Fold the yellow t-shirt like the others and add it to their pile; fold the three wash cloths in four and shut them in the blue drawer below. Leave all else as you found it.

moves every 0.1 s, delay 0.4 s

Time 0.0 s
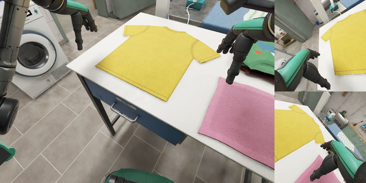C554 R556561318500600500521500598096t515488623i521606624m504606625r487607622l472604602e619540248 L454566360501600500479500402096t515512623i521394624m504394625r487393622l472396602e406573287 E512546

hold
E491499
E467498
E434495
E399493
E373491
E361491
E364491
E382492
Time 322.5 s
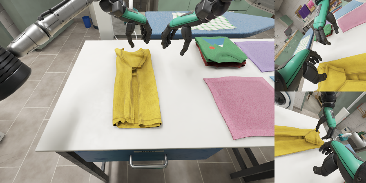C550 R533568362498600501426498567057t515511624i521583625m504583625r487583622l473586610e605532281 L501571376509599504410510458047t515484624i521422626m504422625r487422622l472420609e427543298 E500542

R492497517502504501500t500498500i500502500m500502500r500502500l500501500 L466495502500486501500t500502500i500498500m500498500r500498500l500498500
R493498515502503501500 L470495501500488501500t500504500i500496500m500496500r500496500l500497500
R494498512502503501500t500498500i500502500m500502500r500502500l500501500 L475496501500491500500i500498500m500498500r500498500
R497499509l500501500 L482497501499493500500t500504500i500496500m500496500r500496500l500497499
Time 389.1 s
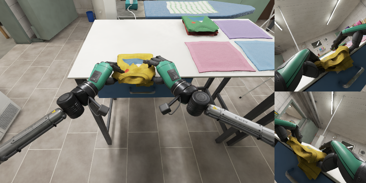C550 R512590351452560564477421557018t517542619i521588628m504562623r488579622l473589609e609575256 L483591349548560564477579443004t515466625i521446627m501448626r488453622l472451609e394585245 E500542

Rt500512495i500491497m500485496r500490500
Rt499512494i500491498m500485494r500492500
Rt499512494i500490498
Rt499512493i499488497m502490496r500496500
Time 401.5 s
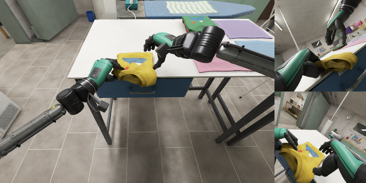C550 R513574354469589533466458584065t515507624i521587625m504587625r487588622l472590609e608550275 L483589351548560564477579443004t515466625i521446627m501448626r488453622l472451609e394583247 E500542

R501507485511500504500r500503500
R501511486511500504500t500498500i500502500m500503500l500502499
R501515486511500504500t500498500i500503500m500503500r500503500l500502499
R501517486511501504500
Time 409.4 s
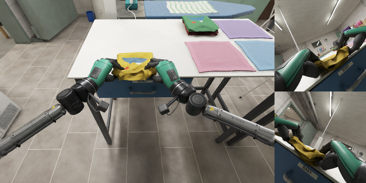C550 R511589352451556567479418553009t515534625i521557626m504558626r487554622l472556610e608575257 L483589351548560564477579443004t515466625i521446627m501448626r488453622l472451609e394583247 E500542

Rm500493499
Ri499498499m500493499
Rt502523493i499487496m500495497
Rt504538484i498479491m501492494
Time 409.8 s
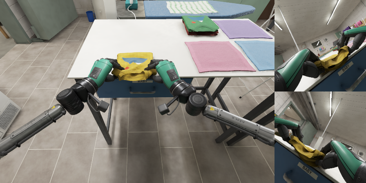C550 R511589352451556567479418553007t515532626i522554627m504554626r487548622l472550610e608575257 L483589351548560564477579443004t515466625i521446627m501448626r488453622l472451609e394583247 E500542

Rt506547476i497474487m501489492
Rt506546476i497475488
hold
hold
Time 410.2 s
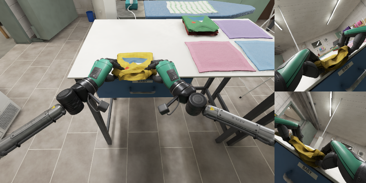C550 R511589352451556567479418553005t515533626i522553626m504552627r487548622l472549610e608575257 L483589351548560564477579443004t515466625i521446627m501448626r488453622l472451609e394583247 E500542

hold
R500498500m500486493 L500498500
R500496501499500500500 L500496501
R500493502 L500493503
R500491503498500499500 L499491504
R500488504t506546476 L499488504
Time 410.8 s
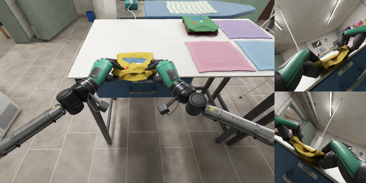C550 R511589352451556567479418553004t515534626i521553626m505553626r487549622l472549610e608575257 L483589351548560564477579443004t515466625i521446627m501448626r488453622l472451609e394583247 E500542

R500486505498500499500 L500487504
R500486505498500499500 L501486505
R500485506498500499500i497474487 L500485507
R500485506497500499500 L500485507499500500500
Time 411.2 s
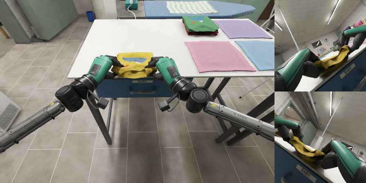C550 R511586353451558566478419555004t514534626i521553626m503553626r487549622l472549610e609572260 L483586353548560564477579443004t515466625i521446627m501448626r488453622l472451609e393581250 E500542

R500483508497500499500 L499484508498500501500
R500482509497500498500 L500482509498500501500
R501481511497500498500 L499480511497500501500
R501479513496500498500e501476515 L500479513496500501500
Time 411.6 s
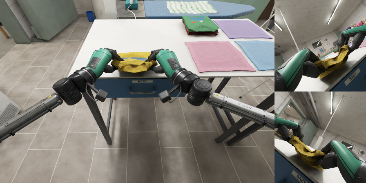C550 R511580355452561564477421558004t514534626i522552626m503554627r487549622l472549610e610567263 L483580355548560564477579443004t515466625i521446627m501448626r488453622l472451609e391577254 E500542

R501478514496500498500i496475488m502485493e500474515 L499477514496500502500
R501478514496500498500t506546476 L500477514496500502500
R500478513496500499500 L499477513495500502500
R500479513496500499500 L500479513495500501500e499473517
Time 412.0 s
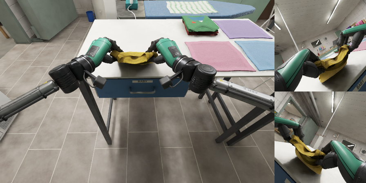C550 R511573359453564561476424560004t514534626i522552626m503554627r487549622l472549610e610562267 L483573359547563562476576440004t515466625i521446627m501448626r488453622l472451609e390571259 E500542

R500479513496500498500 L500479513496500501500e500475515
R500481513496500498500 L500480512496500502500
R500481513496500498500 L500481512496500502500
R500483512496500498500 L500482512496500501500
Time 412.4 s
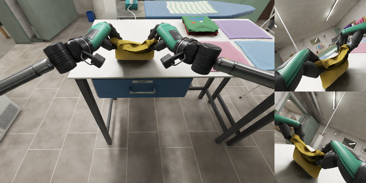C550 R511565365455568557474428565004t515533626i522551626m507553627r487548622l472549610e610552273 L483565365546568557474572435004t515466625i521446627m501449626r488453622l472451609e389561267 E500542

R500483512496500498500 L500483512496500501500
R500484512496500499500 L500483512496500502500
R501484513497500499500e494478507 L500484512496500502500
R501484512497500498500e494477506 L500483511496500501500
